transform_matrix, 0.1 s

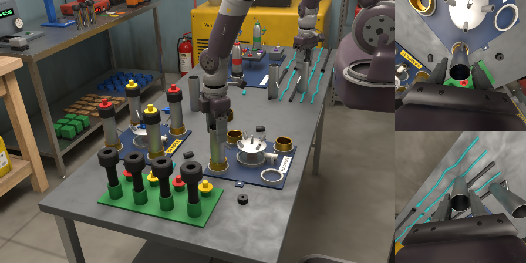R 300 -524 123, 0 0 -100, 55 83 0, 42. L 447 138 134, 1 0 -100, -69 73 0, 58. Base. Camera 102 1049 681, 36 -80 -48, -92 -38 -6
right matrix: -0.834 0.552 -0.002 0.300 0.552 0.834 0.001 -0.524 0.002 0.000 -1.000 0.123; gripper: 0.042
left matrix: -0.726 -0.688 0.005 0.447 -0.688 0.726 0.005 0.138 -0.007 0.000 -1.000 0.134; gripper: 0.058
base: 0.000 0.000 0.000

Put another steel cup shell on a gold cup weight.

right matrix: -0.834 0.552 -0.002 0.300 0.552 0.834 0.003 -0.524 0.003 0.002 -1.000 0.120; gripper: 0.036
left matrix: -0.726 -0.688 0.006 0.447 -0.688 0.726 0.005 0.137 -0.008 -0.001 -1.000 0.134
